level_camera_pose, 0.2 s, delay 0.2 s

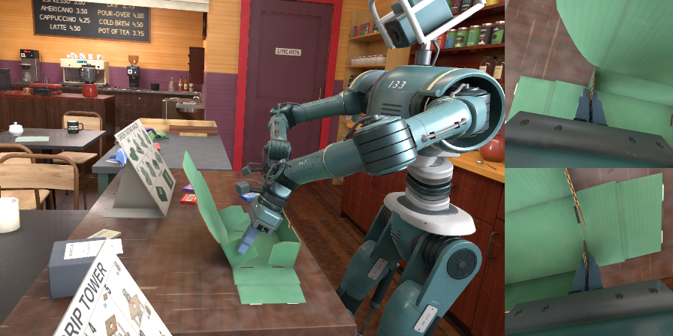R 71 413 1085, -9 100 0, -13 -1 99, 2. L -1 403 849, -47 88 -7, -13 0 99, 2. Base. Camera 462, 1 24 97, 100 -6 0
R518603521491600500487499599002 L500601462453588493487500599002 B500500500

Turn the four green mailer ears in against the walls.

R516605521511599504488498599000 L503603462431572490487501599000
